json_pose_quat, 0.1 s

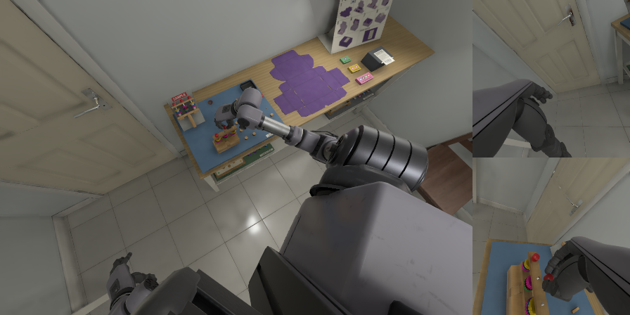R 433 -350 1000, 0 0 -100, 94 35 0, 11, tips 15 33 124, 22 59 125, 5 60 125, -12 43 56, -28 40 51. L 390 290 1015, 0 0 -100, -100 0 0, 96, tips 15 12 123, 26 -105 124, 5 -106 125, -16 -106 122, -40 -102 103. Base. Camera 187 -45 1710, 16 -27 -95, -86 -51 0
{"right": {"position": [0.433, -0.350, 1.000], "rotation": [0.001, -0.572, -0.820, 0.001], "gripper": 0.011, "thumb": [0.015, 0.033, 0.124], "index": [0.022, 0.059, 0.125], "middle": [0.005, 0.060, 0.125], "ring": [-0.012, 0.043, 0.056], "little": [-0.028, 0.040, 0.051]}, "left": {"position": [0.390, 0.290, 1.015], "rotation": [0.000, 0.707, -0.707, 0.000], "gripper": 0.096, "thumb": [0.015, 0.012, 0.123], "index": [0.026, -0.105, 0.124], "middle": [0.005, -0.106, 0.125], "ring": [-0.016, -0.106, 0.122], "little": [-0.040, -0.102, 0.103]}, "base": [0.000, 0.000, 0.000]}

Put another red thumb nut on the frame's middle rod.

{"right": {"position": [0.431, -0.347, 1.000], "rotation": [0.001, -0.571, -0.821, 0.001], "gripper": 0.000, "thumb": [0.015, 0.041, 0.122], "index": [0.021, 0.058, 0.125], "middle": [0.005, 0.054, 0.123], "ring": [-0.012, 0.042, 0.056], "little": [-0.027, 0.040, 0.051]}}
